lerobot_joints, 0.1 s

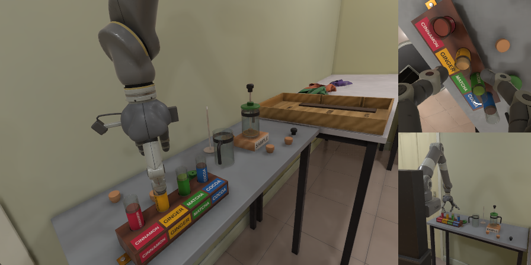R joints -7 45 -3 108 -4 32 34, 569 42 135, -1 0 -100, 76 -66 -1, 50, tips 0 -38 176, 30 124 158, 0 35 178, -30 123 159. Torso joints 931. Base. Camera 250 297 382, 56 -75 -36, -82 -56 -10
{"j1.pos": -6.9, "j2.pos": 44.7, "j3.pos": -2.8, "j4.pos": 108.4, "j5.pos": -3.5, "j6.pos": 31.9, "j7.pos": 33.6, "grip.pos": 33, "thumb_x.pos": 0.0, "thumb_y.pos": -37.5, "thumb_z.pos": 175.5, "index_x.pos": 30.3, "index_y.pos": 123.6, "index_z.pos": 157.9, "middle_x.pos": 0.0, "middle_y.pos": 35.3, "middle_z.pos": 178.2, "ring_x.pos": -30.3, "ring_y.pos": 122.7, "ring_z.pos": 158.9, "t1.pos": 931.1, "forward.pos": 0.0, "left.pos": 0.0, "turn_left.pos": 0.0}

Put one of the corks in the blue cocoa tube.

{"j1.pos": -4.1, "j2.pos": 40.6, "j3.pos": -2.8, "j4.pos": 111.5, "j5.pos": -4.2, "j6.pos": 33.3, "j7.pos": 30.7, "grip.pos": 33, "thumb_x.pos": 0.0, "thumb_y.pos": -38.4, "thumb_z.pos": 175.5, "index_x.pos": 30.3, "index_y.pos": 124.4, "index_z.pos": 156.6, "middle_x.pos": 0.0, "middle_y.pos": 35.7, "middle_z.pos": 177.5, "ring_x.pos": -30.3, "ring_y.pos": 125.1, "ring_z.pos": 157.2, "t1.pos": 931.1, "forward.pos": 0.0, "left.pos": 0.0, "turn_left.pos": 0.0}
